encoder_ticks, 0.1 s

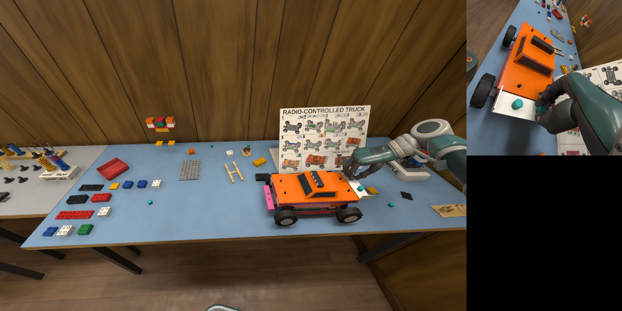R joints 79 52 -72 52 120 -93 -88, 587 -339 953, -1 7 -100, 2 100 7, 8, tips 15 33 124, 24 54 125, 6 57 125, -10 43 56, -22 41 51. Torso joints 668. Base. Camera 135 12 1395, 72 16 -67, 21 -98 0
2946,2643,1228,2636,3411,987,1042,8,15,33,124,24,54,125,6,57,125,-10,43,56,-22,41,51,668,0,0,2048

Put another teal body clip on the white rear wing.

2947,2642,1228,2634,3411,986,1041,10,15,32,124,24,55,126,6,58,125,-10,41,56,-21,40,51,668,0,0,2048
